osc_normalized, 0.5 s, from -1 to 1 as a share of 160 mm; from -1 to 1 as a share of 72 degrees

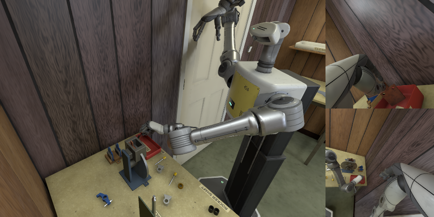R 256 -222 653, 0 0 -100, 100 0 0, 104, tips 9 -10 133, 25 112 135, 7 113 135, -11 113 131. L 608 -161 95, 73 -13 -67, -66 12 -74, 2, tips 16 -37 134, 18 -62 135, 7 -48 68, -11 -46 61. Base. Camera 589 696 817, -10 -84 -53, -99 10 3

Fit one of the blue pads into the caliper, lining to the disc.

[0.000, 0.000, 0.000, 0.000, 0.000, 0.000, -1.00, 0.000, 0.000, 0.000, 0.000, 0.000, 0.000, 0.000, 0.000, 0.000, 0.000, 0.000, 0.000, 0.270, 0.201, 0.259, -0.049, 0.208, 0.189, 0.86, 0.000, -0.012, 0.002, -0.005, 0.006, 0.007, 0.001, 0.007, 0.061, 0.000, 0.005, 0.040, 0.000, 0.000, 0.000]
